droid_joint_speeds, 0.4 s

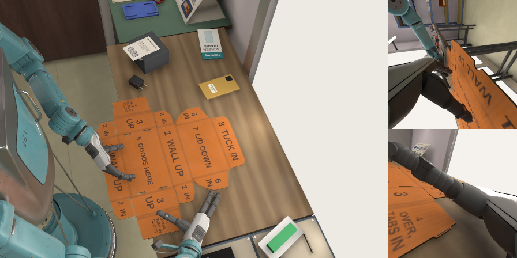R joints 23 16 1 55 83 -61 -63, 503 -208 767, 2 57 -82, 82 46 34, 96, tips 122 2 32, 27 144 97, 4 153 102. L joints 15 29 -70 118 -20 -42 -15, 344 -5 840, 77 -1 -64, -3 100 -5, 96, tips 15 12 123, 21 -106 124, 4 -107 125. Torso joints 355. Base. Camera 330 -554 1883, 21 49 -84, 95 -29 6

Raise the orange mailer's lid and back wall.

[-0.05, 0.00, 0.01, 0.07, -0.01, 0.02, 0.04, 0.00, 0.000, 0.000, 0.000, 0.000, 0.000, 0.000, 0.000, 0.000, 0.000, -0.07, -0.03, 0.03, -0.20, -0.11, 0.20, 0.06, 0.00, 0.000, 0.000, 0.000, 0.000, 0.000, 0.000, 0.000, 0.000, 0.000, 0.000, 0.000, 0.000, 0.000]
